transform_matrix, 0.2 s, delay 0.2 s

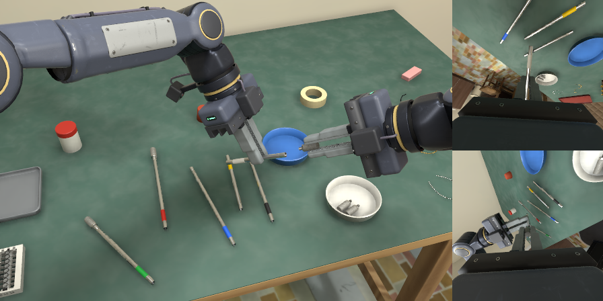R 631 -161 181, 2 83 -55, -39 -50 -77, 11. L 626 -71 134, -10 -50 -86, 99 -8 -7, 7. Camera 131 -233 655, 65 29 -70, 38 -92 -2
right matrix: 0.922 -0.388 0.018 0.631 -0.228 -0.505 0.832 -0.161 -0.314 -0.771 -0.554 0.181; gripper: 0.011
left matrix: 0.040 0.994 -0.099 0.626 0.862 -0.085 -0.500 -0.071 -0.505 -0.066 -0.860 0.134; gripper: 0.007

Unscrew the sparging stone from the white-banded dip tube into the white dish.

right matrix: 0.373 -0.916 0.149 0.646 -0.750 -0.203 0.629 -0.193 -0.546 -0.347 -0.763 0.175; gripper: 0.000
left matrix: 0.446 0.893 -0.059 0.581 0.850 -0.443 -0.285 -0.019 -0.280 0.077 -0.957 0.104; gripper: 0.000
